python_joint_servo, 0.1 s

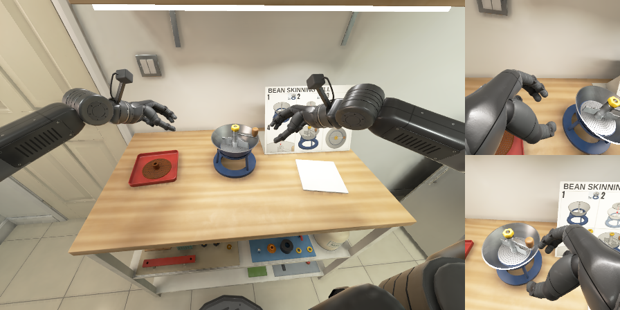R joints 90 88 -78 125 73 -53 83, 452 -312 244, 27 55 -79, 90 -43 1, 60, tips 15 9 124, 24 84 125, 6 84 125, -10 40 66, -21 39 59. L joints 91 29 -83 79 87 -41 61, 613 -10 243, -6 -71 -71, -100 9 0, 44, tips 15 -17 124, 24 -76 125, 7 -76 125, -10 -40 66, -22 -39 60. Torso joints 315. Base. Head -20 41. Camera 83 -31 553, 69 -25 -68, -34 -94 1
right.servo_j([1.579, 1.528, -1.361, 2.176, 1.265, -0.922, 1.441])
right.gripper.move(0.060)
right.move_thumb(0.015, 0.009, 0.124)
right.move_index(0.024, 0.084, 0.125)
right.move_middle(0.006, 0.084, 0.125)
right.move_ring(-0.010, 0.040, 0.066)
right.move_little(-0.021, 0.039, 0.059)
left.servo_j([1.591, 0.511, -1.451, 1.381, 1.519, -0.711, 1.060])
left.gripper.move(0.044)
left.move_thumb(0.015, -0.017, 0.124)
left.move_index(0.024, -0.076, 0.125)
left.move_middle(0.007, -0.076, 0.125)
left.move_ring(-0.010, -0.040, 0.066)
left.move_little(-0.022, -0.039, 0.060)
torso.move(0.315)
base.move(0.000, 0.000, 0.000)
head.move(-0.346, 0.719)

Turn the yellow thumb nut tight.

right.servo_j([1.565, 1.572, -1.367, 2.193, 1.280, -0.877, 1.446])
right.move_little(-0.021, 0.039, 0.060)
left.servo_j([1.591, 0.510, -1.451, 1.379, 1.519, -0.711, 1.060])
left.move_thumb(0.015, -0.018, 0.124)
left.move_ring(-0.010, -0.040, 0.065)
left.move_little(-0.021, -0.039, 0.060)
base.move(0.000, 0.000, -0.001)
